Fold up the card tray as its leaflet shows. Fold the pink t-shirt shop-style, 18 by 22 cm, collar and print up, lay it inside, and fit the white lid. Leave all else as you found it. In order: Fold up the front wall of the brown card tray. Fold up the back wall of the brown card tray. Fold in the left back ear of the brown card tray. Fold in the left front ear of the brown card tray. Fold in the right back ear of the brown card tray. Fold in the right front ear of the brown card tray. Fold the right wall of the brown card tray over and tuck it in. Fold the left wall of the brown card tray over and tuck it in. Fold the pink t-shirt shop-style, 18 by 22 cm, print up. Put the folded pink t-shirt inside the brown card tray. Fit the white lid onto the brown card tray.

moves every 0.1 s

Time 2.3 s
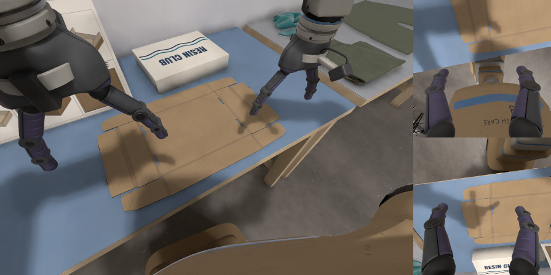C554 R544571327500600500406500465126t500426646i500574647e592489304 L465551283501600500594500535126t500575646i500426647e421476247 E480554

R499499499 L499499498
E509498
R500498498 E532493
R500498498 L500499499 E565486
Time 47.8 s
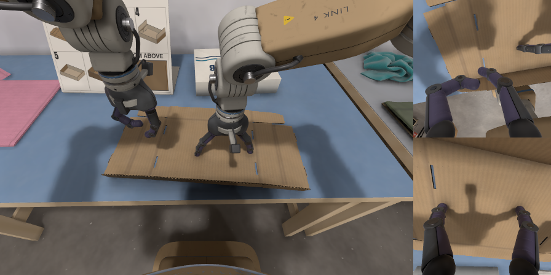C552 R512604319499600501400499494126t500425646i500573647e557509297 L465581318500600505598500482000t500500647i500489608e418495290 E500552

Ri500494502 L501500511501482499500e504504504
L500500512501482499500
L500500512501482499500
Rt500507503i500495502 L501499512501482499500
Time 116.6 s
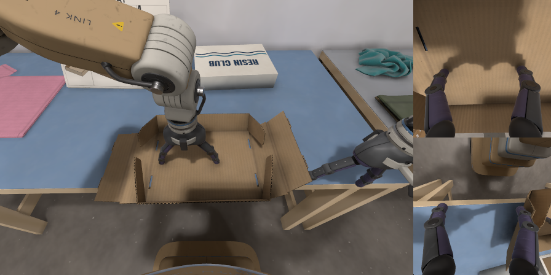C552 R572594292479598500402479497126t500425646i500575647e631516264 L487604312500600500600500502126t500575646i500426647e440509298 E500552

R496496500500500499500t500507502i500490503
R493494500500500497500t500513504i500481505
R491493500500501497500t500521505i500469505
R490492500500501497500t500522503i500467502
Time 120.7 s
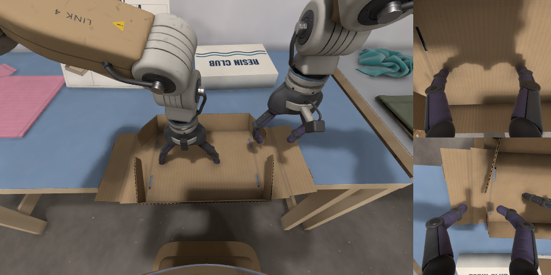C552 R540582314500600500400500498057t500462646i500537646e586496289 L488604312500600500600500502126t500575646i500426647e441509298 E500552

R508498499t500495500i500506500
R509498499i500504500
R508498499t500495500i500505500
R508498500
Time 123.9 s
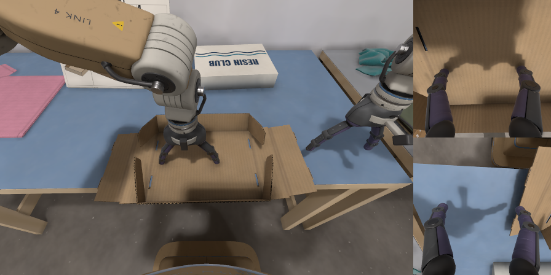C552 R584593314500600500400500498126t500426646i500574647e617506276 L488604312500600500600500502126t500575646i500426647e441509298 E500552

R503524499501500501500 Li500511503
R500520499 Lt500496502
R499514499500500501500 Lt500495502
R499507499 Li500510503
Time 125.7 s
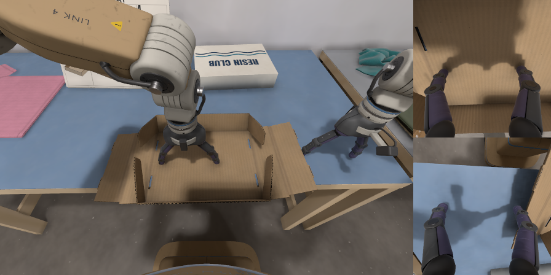C552 R580600314491600500400491498126t500426646i500570648e619511277 L487604312500600500600500502126t500575646i500425646e440509298 E500552

R492491499i500506498 Lt500495502
R492491499500500501500i500506498
R492490500i500506497
R491491500
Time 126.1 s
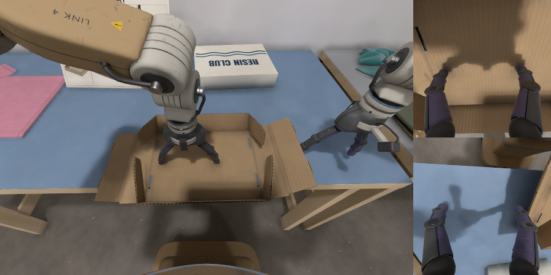C552 R577596314490599500401490498126t500426646i500572648e619509276 L487604312500600501600500502126t500575646i500426646e440509298 E500552

R491491499i500506497 Li500512504
R490491499500500499500i500507497
R490492499500500498500i500507497
R490492499i500507497
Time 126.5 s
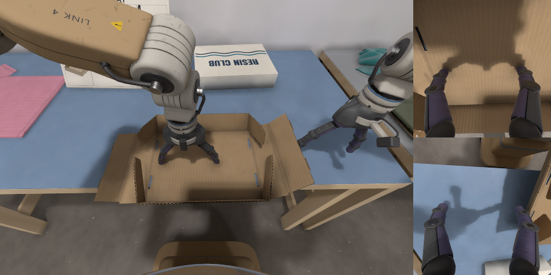C552 R574592314490599500401490498126t500426646i500573647e617507277 L487604312500600500600500502126t500575646i500426646e440509298 E500552

R490493499500500497500i500507497e489491505
R490493499i500507497
R490492499500500496500
R491493499i500504498 Lt500495502
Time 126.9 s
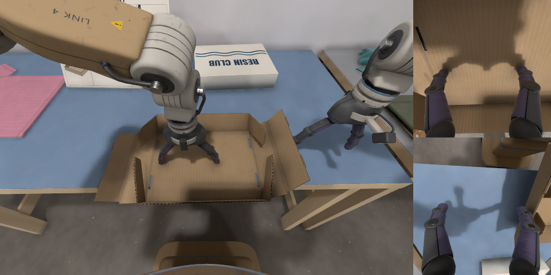C552 R570589314494600500400494498126t500426646i500577645e613504278 L488604312500600500600500502126t500575646i500426646e440509298 E500552

R493495499500500498500i500502499
R495496499
Ri500501499
hold
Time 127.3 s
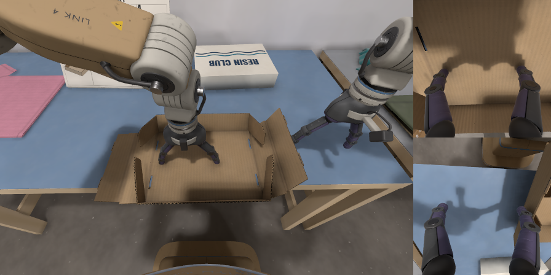C552 R569589314495600500400495498126t500426646i500576646e611503279 L488604312500600500600500502126t500575646i500426646e440509298 E500552

Ri500500499
Ri500501500
R498498500i500501500
R497497500
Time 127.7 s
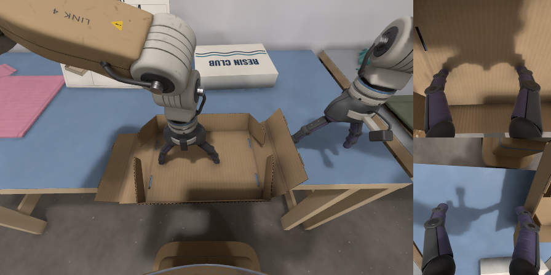C552 R569588314495600500400495498126t500426646i500574646e611503279 L488604312500600500600500502126t500575646i500426646e440509298 E500552

R495496499500500499500
R493495499
R491494499500499499500
R491494499500499499500 Lt500496502i500512505
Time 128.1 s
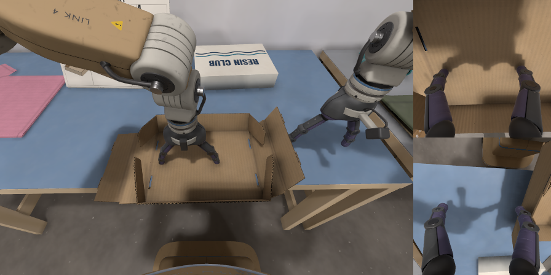C552 R566587314496600500400496497126t500426646i500574647e609501280 L488604312500600500600500502126t500575646i500426646e440509298 E500552

R491495499500500498500
R491495499
R491496499 Li500512504
R491496499500500499500 Lt500496501
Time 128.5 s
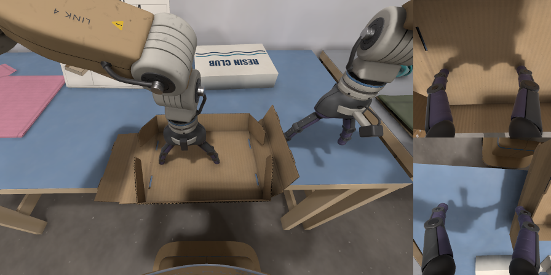C552 R563585314497600500400497498126t500426646i500574647e606500282 L488604312500600501600500502126t500575646i500426647e441509298 E500552

R492496499
R493497499 Li500512503
R495498499
hold
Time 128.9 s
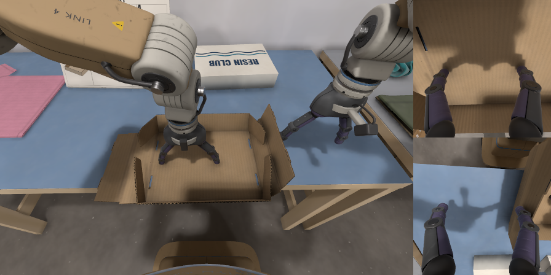C552 R561584314498600500400498498126t500426646i500574647e604499282 L488604312500600500600500502126t500575646i500426647e441509298 E500552

hold
hold
R497498499500500499500
R495497499
R492497499500500499500i500503499 Lt500495502
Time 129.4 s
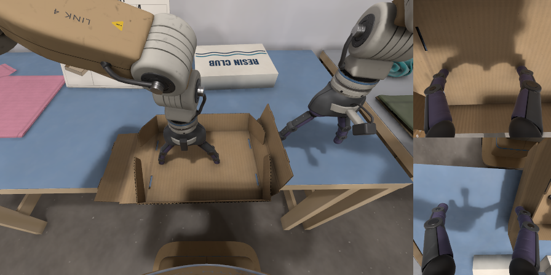C552 R560584314499600500400499498126t500426646i500573647e603499283 L488604312500600500600500502126t500575646i500426646e441509298 E500552

R491497498500500499500
R490497498500500498500
R490497499 Lt500494502
R489497499
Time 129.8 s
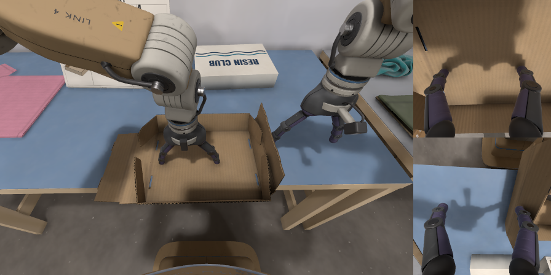C552 R556583314501600500400501498126t500426646i500573647e599498284 L488604312500600500600500502126t500575646i500426646e441509298 E500552

R489498499i500504498
R490499499 Lt500493503
R491499499
R492498499i500505498
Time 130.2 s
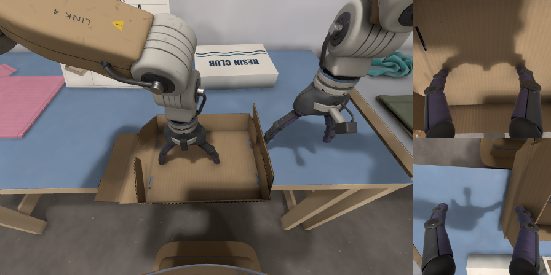C552 R552583314501600500400501498126t500426646i500573647e596497286 L488604312500600500600500502126t500575646i500426646e441509298 E500552

R493498499 Lt500493503i500512505
Re495497500
Lt500493503
Ri500506498 Li500513504
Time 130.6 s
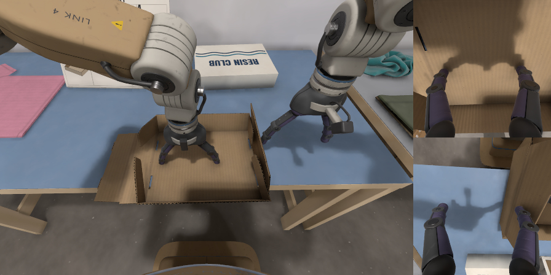C552 R551583314501600500400501498126t500426646i500573647e594496286 L488604312500600500600500502126t500574646i500426647e441509298 E500552

hold
hold
Ri500507497
Lt500494502
R498499499
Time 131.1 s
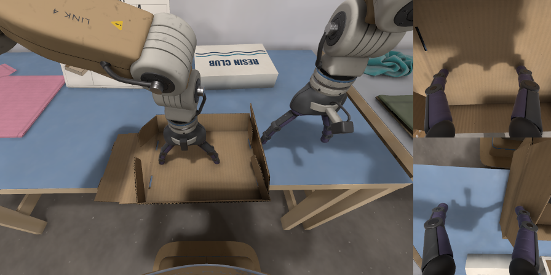C552 R551583314501600500400501498126t500426646i500573647e594496286 L488604312500600500600500502126t500575646i500426647e441509298 E500552

R497499499
R495499499
R494500499
R493500499 Lt500494502
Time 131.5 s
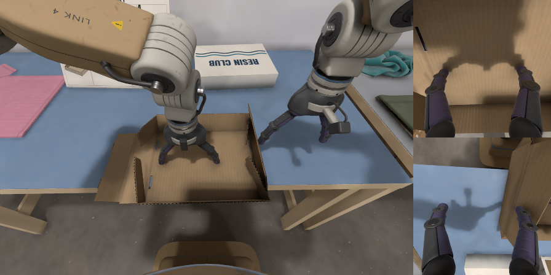C552 R550583314501600500400501498126t500426646i500573647e593496286 L488604312500600500600500502126t500575646i500426647e441509298 E500552

R492501499i500507496
R492501499500501501500
R492501499i500508496 Li500513504
R493501499
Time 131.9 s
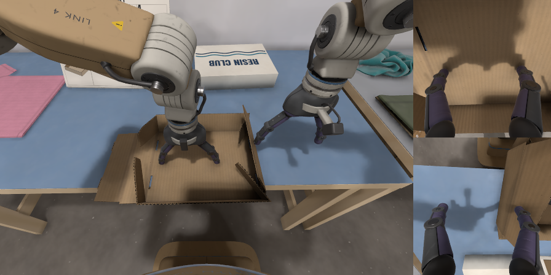C552 R547584313500600500400500498126t500426646i500572647e592497287 L488604312500600501600500502126t500575646i500426647e441509298 E500552

R494500499i500510496 Lt500495502
R495500499
hold
Ri500511496
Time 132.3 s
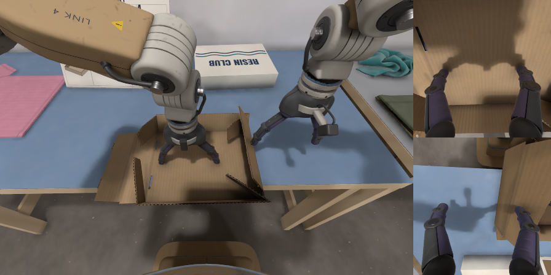C552 R546584313500600500400500499126t500426646i500572647e591497288 L488604312500600500600500502126t500575646i500426647e441509298 E500552

hold
hold
Lt500494502
Ri500510495 Li500513504
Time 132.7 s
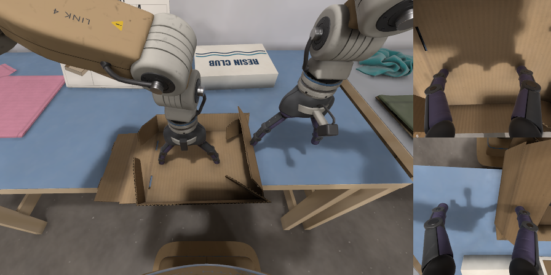C552 R546584313500600500400500499126t500426646i500574647e591497288 L488604312500600500600500502126t500575646i500426647e441509298 E500552

R498498499i500510495
R497497499 Lt500494503
R495496499
R494495499 Lt500493503
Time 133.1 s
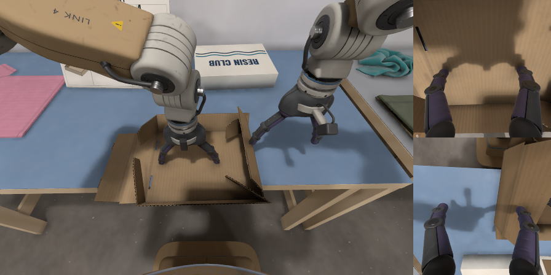C552 R545584313500600500400500499126t500426646i500574646e590497288 L488604312500600500600500502126t500575646i500426646e441509298 E500552

R494495499
R493495500501499499500
R493496500t500502501i500498501 Lt500494502
R494498499500500500500t500507502i500489504
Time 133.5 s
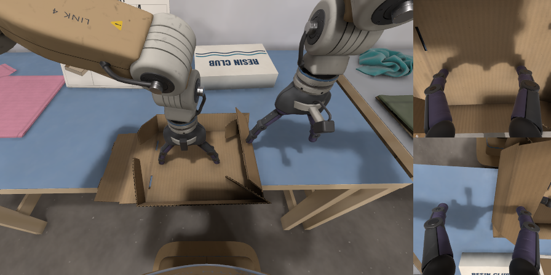C552 R543582313500600501400500498126t500426646i500574646e588496288 L488604312500600500600500502126t500575646i500426646e441509298 E500552

R494499499t500514504i500478506
R495500499t500522505i500465506
R495500499t500521503i500466502
R496500499t500522500i500467497 Li500513505
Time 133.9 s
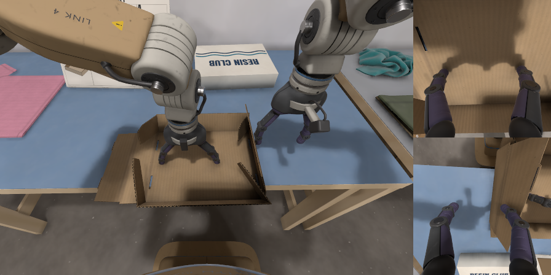C552 R541582313500600500400500498074t500448652i500539653e587496288 L488604312500600500600500502126t500575646i500426646e441509298 E500552

R496500499t500510499i500487497
R495500499t500491495i500523493
R495499499t500490495i500532493
Rt500482496i500545491
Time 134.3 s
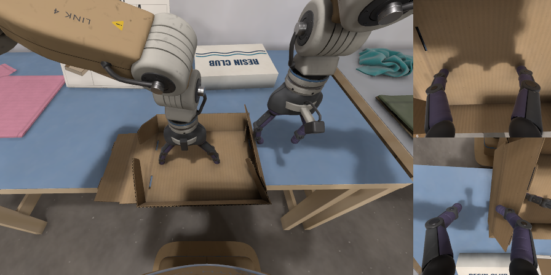C552 R540582313500600500400500498073t500450648i500540647e586496289 L488604312500600500600500502126t500575646i500426647e441509297 E500552

R497499499t500483498i500542490 Lt500495502
Ri500537491
Ri500528492 Li500513504
Rt500498500
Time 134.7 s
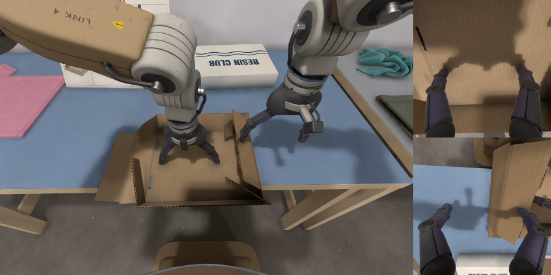C552 R539582313500600500400500498126t500434646i500578640e585496289 L488604312500600500600500502126t500575646i500426647e441509298 E500552

Rt500501500i500509498
Rt500501500i500503500
Ri500498502
Ri500494503
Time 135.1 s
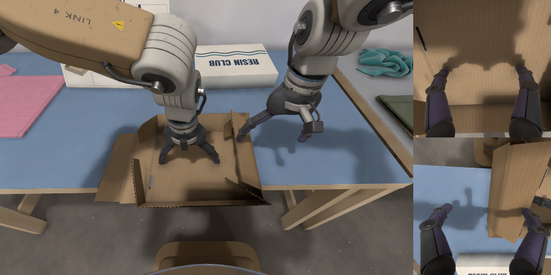C552 R539582313500600500400500498126t500434646i500582640e586496289 L488604312500600500600500502126t500575646i500426647e441509298 E500552

Rt500501501i500484507
R499500499t500505502i500477509
Rt500504502i500482507 Li500513503
R498500499t500499500i500494502
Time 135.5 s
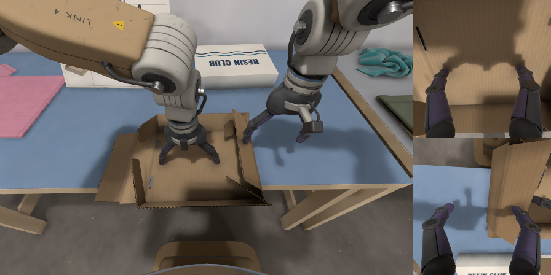C552 R539582313499600500400499498108t500438648i500562648e586496289 L488604312500600501600500502126t500575646i500426647e441509298 E500552

R497500499t500492499i500507499 Lt500495502
R497501499t500491498i500511498
R497501499t500491499i500516497
R497500499i500517496
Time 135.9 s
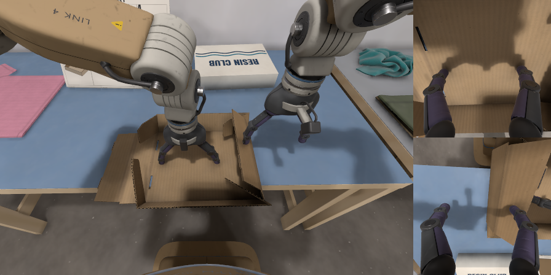C552 R539583313500600500400500498119t500428646i500564649e585496289 L488604312500600500600500502126t500575646i500426646e441509298 E500552

R496501499i500517495 Li500513505
R496503499i500515495
R496505499
R497505499i500509496
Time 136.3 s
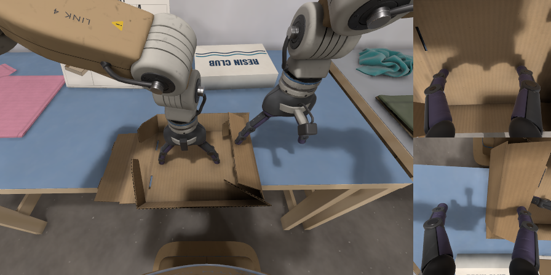C552 R538584313500600500400500498126t500425646i500578646e584497290 L488604312500600500600500502126t500575646i500426646e441509298 E500552

R497505499i500505497
R498505499i500503498
R499505499i500501499
R500505499i500499500
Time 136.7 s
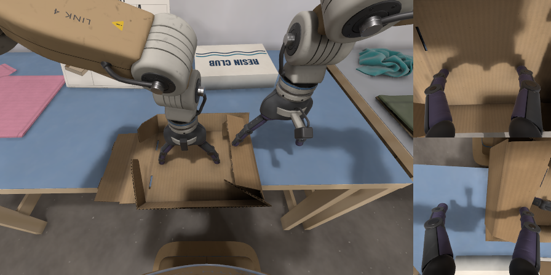C552 R537586313500600500400500498126t500425646i500581644e584498291 L488604312500600500600500502126t500575646i500426647e441509298 E500552

R501505499i500498501
R501505499i500496502
Ri500493503
Ri500491504
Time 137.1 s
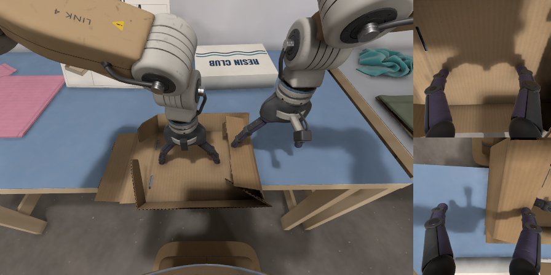C552 R537588313499600500400499498126t500425646i500582643e584499291 L488604312500600500600500502126t500575646i500426647e441509298 E500552

Ri500490504
R501501499500500498500i500489504
Ri500488505
Ri500488505
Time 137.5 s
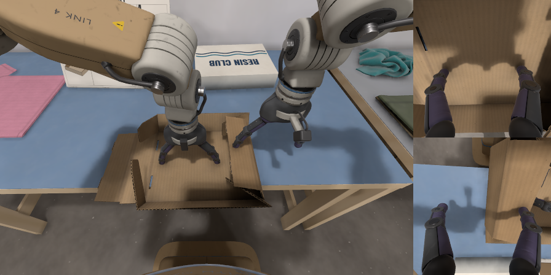C552 R537588313499600500400499498126t500425646i500579644e584499291 L488604312500600501600500502126t500575646i500426647e441509298 E500552

Ri500488505
R502499499i500488505 Li500512505
R503496499
R505492498i500490503
